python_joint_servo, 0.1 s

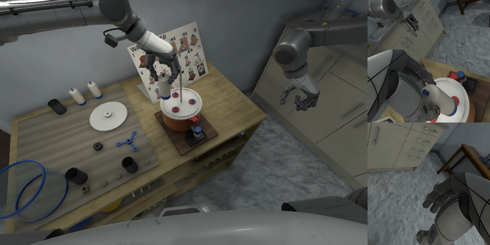R joints 89 79 -107 99 -94 96 -24, 490 -466 205, 0 0 -100, -51 -86 0, 42, tips 14 22 134, 26 79 135, 7 80 135, -11 44 71. L joints 85 51 -72 110 113 -57 -27, 566 17 305, -2 1 -100, 15 99 1, 31, tips 15 -26 134, 27 -74 136, 7 -73 135, -11 -47 60. Torso joints 784. Base. Head -6 56. Camera 127 -9 670, 56 -6 -83, -10 -100 0
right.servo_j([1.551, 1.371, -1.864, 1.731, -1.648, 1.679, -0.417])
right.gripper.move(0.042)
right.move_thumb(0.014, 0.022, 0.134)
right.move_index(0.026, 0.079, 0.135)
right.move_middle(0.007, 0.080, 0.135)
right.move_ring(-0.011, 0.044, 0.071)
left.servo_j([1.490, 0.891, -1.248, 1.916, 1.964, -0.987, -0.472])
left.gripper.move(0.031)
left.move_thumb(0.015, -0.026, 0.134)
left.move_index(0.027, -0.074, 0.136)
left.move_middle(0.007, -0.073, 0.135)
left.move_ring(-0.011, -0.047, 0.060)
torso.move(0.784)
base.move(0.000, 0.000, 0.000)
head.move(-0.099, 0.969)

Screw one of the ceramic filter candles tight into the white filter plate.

right.servo_j([1.556, 1.374, -1.863, 1.734, -1.645, 1.684, -0.417])
right.move_thumb(0.014, 0.021, 0.134)
right.move_middle(0.006, 0.080, 0.135)
left.servo_j([1.468, 0.812, -1.261, 1.890, 1.951, -0.981, -0.531])
left.gripper.move(0.016)
left.move_thumb(0.017, -0.054, 0.125)
left.move_index(0.024, -0.057, 0.131)
left.move_middle(0.007, -0.060, 0.130)
left.move_ring(-0.011, -0.046, 0.060)
torso.move(0.781)
head.move(-0.100, 0.967)
